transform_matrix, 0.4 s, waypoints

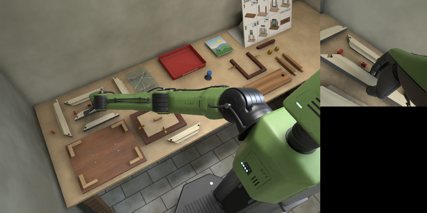R 464 -666 870, 2 -6 -100, 10 -99 6, 23, tips 15 28 124, 23 66 125, 7 66 126, -10 43 56. Base. Camera 439 81 1922, -22 -50 -84, -92 40 1
matrix: 0.995 0.102 0.021 0.464 0.103 -0.993 -0.057 -0.666 0.015 0.059 -0.998 0.870; gripper: 0.023; thumb: 0.015 0.028 0.124; index: 0.023 0.066 0.125; middle: 0.007 0.066 0.126; ring: -0.010 0.043 0.056
base: 0.000 0.000 0.000

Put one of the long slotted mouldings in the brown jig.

matrix: 0.994 0.102 0.025 0.465 0.104 -0.991 -0.083 -0.663 0.016 0.085 -0.996 0.919; gripper: 0.009; thumb: 0.016 0.045 0.119; index: 0.022 0.058 0.123; middle: 0.006 0.056 0.122
